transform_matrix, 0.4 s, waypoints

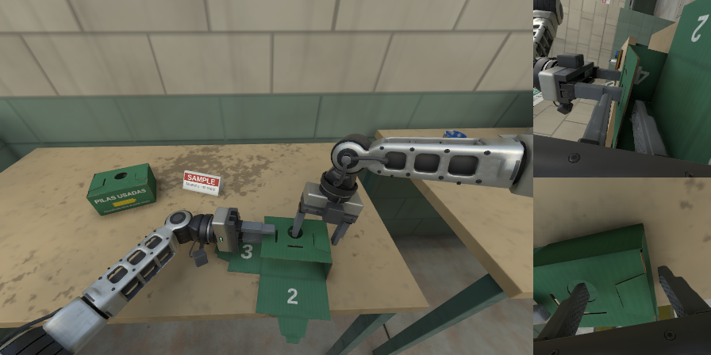R 413 -77 76, -17 18 -97, -3 -98 -17, 82. L 404 27 77, 0 -100 0, 0 0 -100, 25. Base. Camera 124 8 488, 75 7 -65, 9 -100 0
right matrix: 0.985 -0.033 -0.169 0.413 -0.002 -0.984 0.177 -0.077 -0.173 -0.174 -0.970 0.076; gripper: 0.082
left matrix: -1.000 0.001 0.001 0.404 -0.001 0.002 -1.000 0.027 -0.001 -1.000 -0.002 0.077; gripper: 0.025
base: 0.000 0.000 0.000

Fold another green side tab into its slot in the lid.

right matrix: 0.985 -0.033 -0.168 0.414 -0.002 -0.984 0.180 -0.077 -0.171 -0.177 -0.969 0.076; gripper: 0.051
left matrix: -1.000 0.010 0.002 0.404 -0.002 0.000 -1.000 0.027 -0.010 -1.000 0.000 0.077
